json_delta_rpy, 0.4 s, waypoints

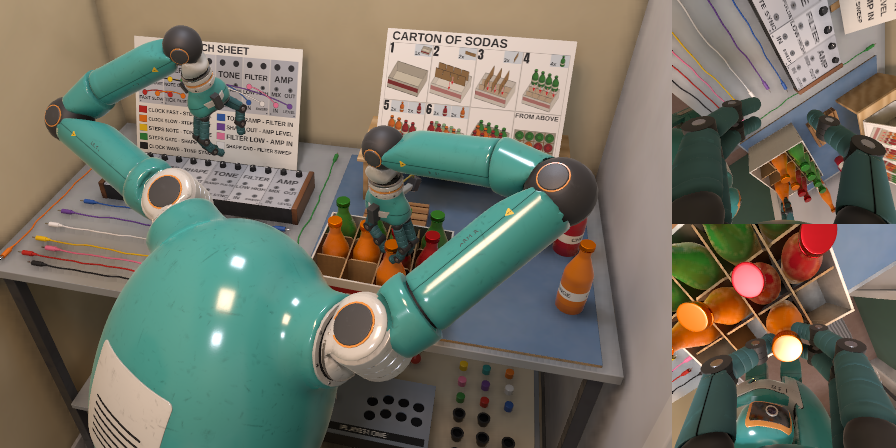R 333 -64 185, 10 -3 -99, 0 -100 3, 13, tips 0 -15 144, 12 15 146, -12 14 146. L 293 352 277, 28 -2 -96, 96 -4 28, 49, tips 0 34 145, 12 -32 147, -12 -33 146. Base. Camera -357 -602 955, 55 54 -63, 69 -72 -2

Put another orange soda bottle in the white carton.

{"right": {"position": {"x": -0.8, "y": 0.1, "z": -19.6}, "rotation": {"roll": 0.0, "pitch": -0.1, "yaw": 0.0}, "grip": 0.03, "thumb": {"thumb_x": 0.0, "thumb_y": 1.0, "thumb_z": 0.0}, "index": {"index_x": 0.0, "index_y": -1.0, "index_z": 0.0}, "middle": {"middle_x": 0.0, "middle_y": -1.0, "middle_z": 0.0}}, "left": {"position": {"x": -0.5, "y": 0.1, "z": 1.1}, "rotation": {"roll": 0.6, "pitch": -0.3, "yaw": 0.6}, "thumb": {"thumb_x": 0.0, "thumb_y": -0.8, "thumb_z": -0.2}, "index": {"index_x": 0.0, "index_y": -0.2, "index_z": -0.3}, "middle": {"middle_x": 0.0, "middle_y": -0.1, "middle_z": -0.1}}, "base": {"forward": -0.3, "left": -0.1, "turn_left": 0.0}}
